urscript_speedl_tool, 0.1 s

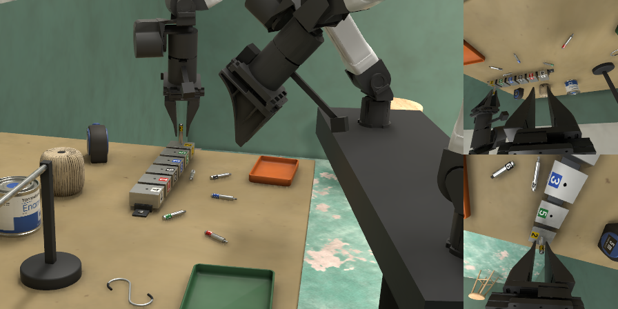R -83 400 1318, -1 98 18, -100 0 -8, 18. L 35 318 1025, -60 77 21, -33 0 -94, 23. Camera 461, 1 32 95, 100 -4 0

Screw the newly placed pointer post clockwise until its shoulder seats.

speedl(in_tool([0.010, 0.009, -0.003, -0.42, -0.01, -2.13]), a=5) # right
rq_move(181) # right
speedl(in_tool([0.000, 0.000, 0.000, 0.00, 0.00, 0.00]), a=5) # left
rq_move(176) # left
